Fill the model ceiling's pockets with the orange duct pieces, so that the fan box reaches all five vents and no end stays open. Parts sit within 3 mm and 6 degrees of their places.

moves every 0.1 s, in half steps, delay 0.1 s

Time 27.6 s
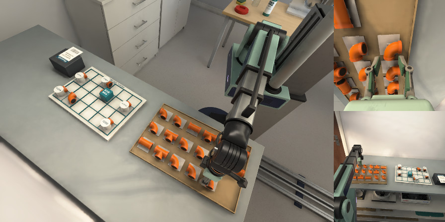C556 R555667288500600500452500413046e567609310

R500514500
R500508500
R500504500
hold
R500502500500500500472
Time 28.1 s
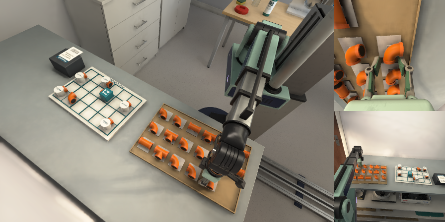C556 R555669288500600500452500413046e567611310

hold
hold
hold
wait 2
R500488500
R500474500
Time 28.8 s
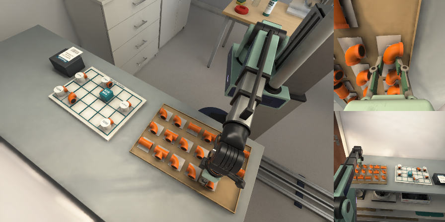C556 R555669288500600500452500413030e567611310

R500450500
R496434503
R483428510500506500500
R465432521500516500500
R439440537500526500500
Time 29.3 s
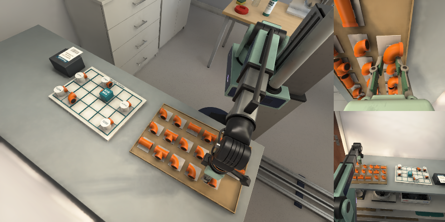C556 R554658289500600500451500413030e566602311

R416448550500536500500
R401458558500542500500
R396466563500544500500
R394474563500546502500
R394480565500546502500
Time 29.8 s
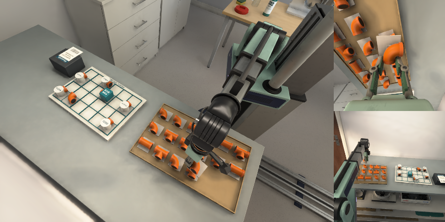C556 R536647300501600500429500430030e550592320

R394484565502546502500
R394488563502546500500
R394490563500544500500
R394492563500544500500
R394494565500546502500
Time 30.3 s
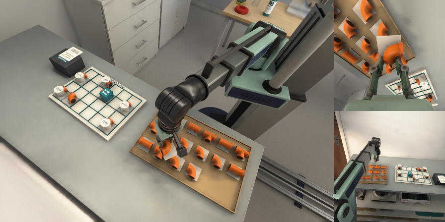C556 R509643316501600500407500463030e525589335

R392496564500546502500
R392498564500546502500
R394500563500546500500
R394502565502546500500
R394504565502544500500
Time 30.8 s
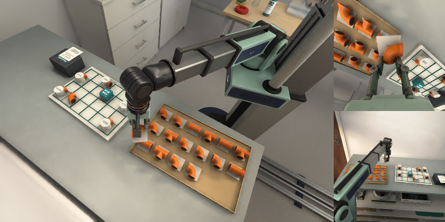C556 R487642329500600499400500494030e507588344

R394508565500544500500
R394510563500546502500
R394514563500546502500
R396516563500544502500
R399524561500542500500
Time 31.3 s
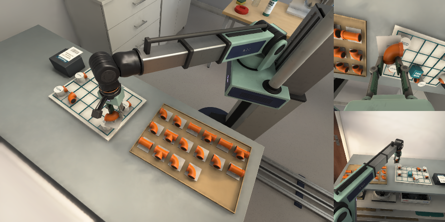C556 R463644344500600500405500530030e485590355

R409530555500538500500
R431536542502530500500
R455538526502520502500
R478530513500510502500
R491524505
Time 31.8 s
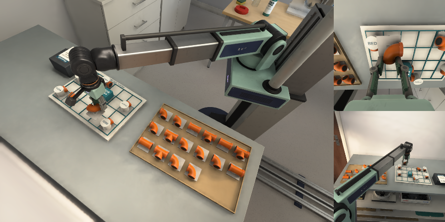C556 R444652355500600500417500555030e467597365

hold
hold
hold
hold
R500510500
R500520500
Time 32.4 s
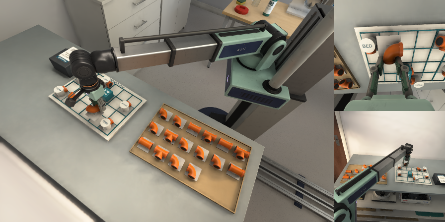C556 R444654355500600500417500556030e467599365

R500534500
R498542500
R498546500
R500542500
R500532500
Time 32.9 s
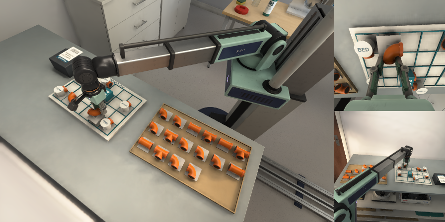C556 R443662355500600500417500556030e466606365

R500524500
R500518500
R500512500
hold
hold
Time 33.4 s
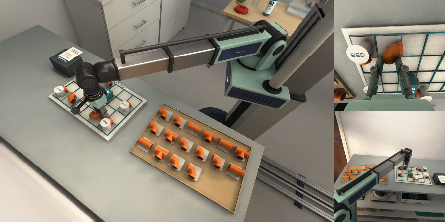C556 R443667355500600500417500556030e466610365

R500502500500500500510
R500502500500500500509
hold
hold
hold
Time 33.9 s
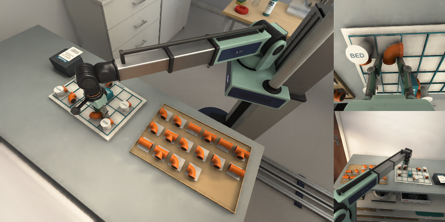C556 R443667355500600500417500556039e466610365

hold
R500488500
R500474500
R500456500
R502444500
R507444495
R516448488500500500507
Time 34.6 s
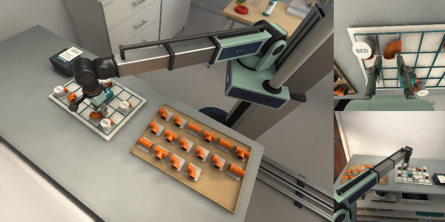C556 R443659355500600500417500556039e467602365

R537460473
R555466460500498500500
R577472445
R590478435500496500500
R597482428
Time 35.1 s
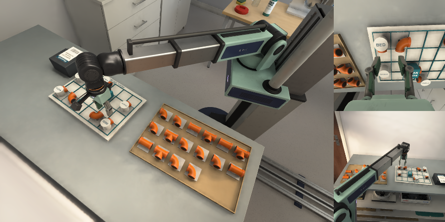C556 R455650347500600500416500555046e479595357

R601486425500496500500
R601490427
R601494427500496498500
R601498427500496498500
R601500425500496498500
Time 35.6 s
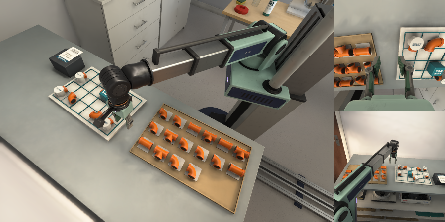C556 R475648332499600500415499553046e496593346

R601502425
R601504425500496500500
R601506427
R601510427500496500500
R601514427
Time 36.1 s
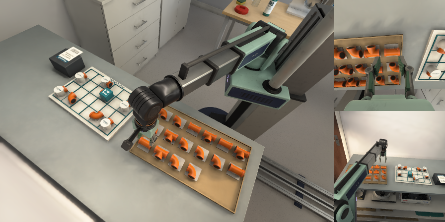C556 R501648314499600501414499550046e521594329

R599518428500496498500
R592524433
R579528443498496498500
R559532457
R539534472
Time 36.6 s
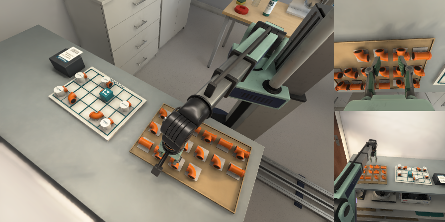C556 R521654299500600500412500548046e538599317

R520530485
R507522493
R500512498500500500500
hold
hold
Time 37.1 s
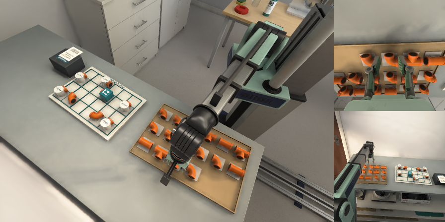C556 R525659296500600500412500548046e540603316

R500500502
hold
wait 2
R502508500
R502518500
R502530500
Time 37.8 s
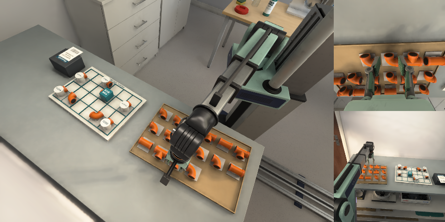C556 R525660296500600500412500548046e540604316

R502536500
R502534500
R500532500
R500524500
R500516500
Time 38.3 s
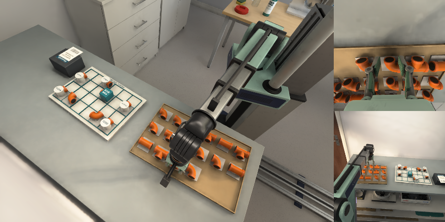C556 R525667296500600500412500548046e540610316

R500508500
hold
R500502500
R500502500500500500472
hold
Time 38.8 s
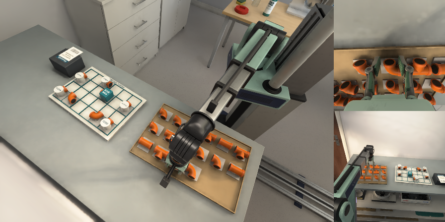C556 R525669296500600500412500548046e540611316

hold
hold
hold
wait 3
R500488500
R500474500
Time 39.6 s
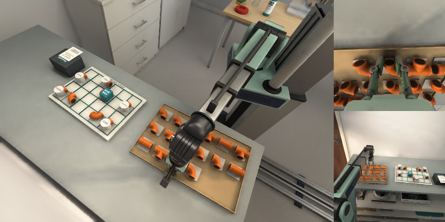C556 R525668296500600500412500548030e540611316

R500454500
R498438502
R487434510500496500500
R471436522500490500500
R447444540500482500500
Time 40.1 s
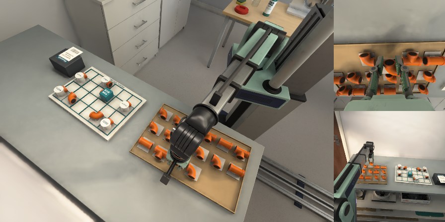C556 R524657297500600500411500546030e540602316

R429450556500476500500
R413460569500470500500
R405468574500468500500
R402474576502466500500
R402478578502466502500
